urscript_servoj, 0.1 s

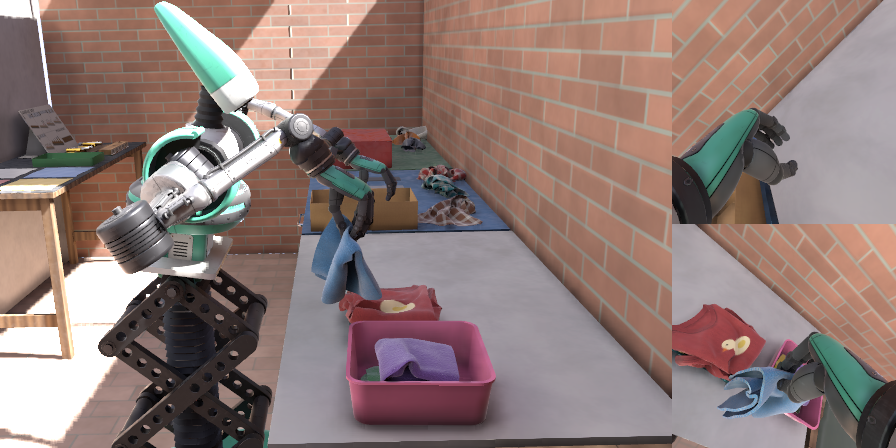R joints 141 105 -105 137 83 -85 31, 375 -342 251, -2 0 -100, 100 2 -2, 0, tips 8 34 124, 22 48 125, 4 51 127, -13 48 122, -27 49 109. L joints 27 112 -33 126 -104 20 -150, 474 350 156, 22 -5 -97, -95 23 -22, 33, tips 15 -23 124, 21 -70 125, 4 -71 125, -12 -71 121, -27 -73 109. Torso joints 224. Base. Camera 348 -1543 600, 0 96 -27, 100 0 -2
servoj([2.4631, 1.8409, -1.8340, 2.3971, 1.4537, -1.4824, 0.5482]) # right
rq_move(255) # right
set_thumb([0.008, 0.034, 0.124]) # right
set_index([0.022, 0.048, 0.125]) # right
set_middle([0.004, 0.051, 0.127]) # right
set_ring([-0.013, 0.048, 0.122]) # right
set_little([-0.027, 0.049, 0.109]) # right
servoj([0.4795, 1.9590, -0.5722, 2.2017, -1.8140, 0.3550, -2.6156]) # left
rq_move(168) # left
set_thumb([0.015, -0.023, 0.124]) # left
set_index([0.021, -0.070, 0.125]) # left
set_middle([0.004, -0.071, 0.125]) # left
set_ring([-0.012, -0.071, 0.121]) # left
set_little([-0.027, -0.073, 0.109]) # left
set_torso([0.224])
set_base([0.000, 0.000, 0.0000])

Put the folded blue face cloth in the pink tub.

servoj([2.4729, 1.9396, -1.8028, 2.3853, 1.4433, -1.5488, 0.4737]) # right
set_thumb([0.020, 0.073, 0.105]) # right
set_index([0.018, 0.027, 0.114]) # right
set_middle([0.005, 0.037, 0.119]) # right
set_ring([-0.013, 0.048, 0.121]) # right
set_little([-0.027, 0.048, 0.109]) # right
servoj([0.4810, 1.9619, -0.5701, 2.2023, -1.8081, 0.3560, -2.6180]) # left
set_thumb([0.015, -0.022, 0.124]) # left
set_ring([-0.012, -0.070, 0.122]) # left
set_little([-0.028, -0.072, 0.109]) # left
set_torso([0.223])
set_base([0.000, 0.000, -0.0001])
